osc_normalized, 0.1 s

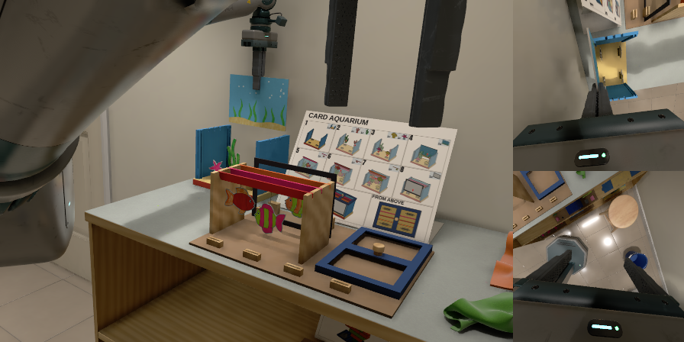R 419 -384 384, 0 -1 -100, 0 -100 1, 128. L 659 578 323, 0 0 -100, -83 -55 0, 2. Base. Camera 174 -728 423, 34 90 -26, 94 -34 5

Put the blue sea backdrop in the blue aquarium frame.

[0.000, 0.000, 0.000, 0.000, 0.000, 0.000, -1.00, 0.000, -0.001, -0.013, 0.000, 0.000, 0.000, 1.00, 0.000, 0.000, 0.000]
